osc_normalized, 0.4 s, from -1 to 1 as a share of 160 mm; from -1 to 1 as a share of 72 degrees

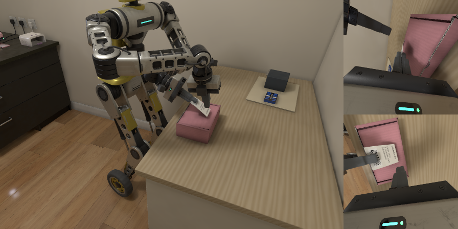R 526 -139 149, 11 27 -96, 96 22 17, 0. L 451 -108 122, 88 21 -42, -41 -9 -91, 0. Base. Camera 831 -833 600, -46 69 -56, 82 57 2

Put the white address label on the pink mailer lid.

[-0.003, 0.013, -0.012, 0.000, 0.000, 0.000, 1.00, -0.001, 0.000, -0.024, 0.000, 0.000, 0.000, 1.00, 0.000, 0.000, 0.000]
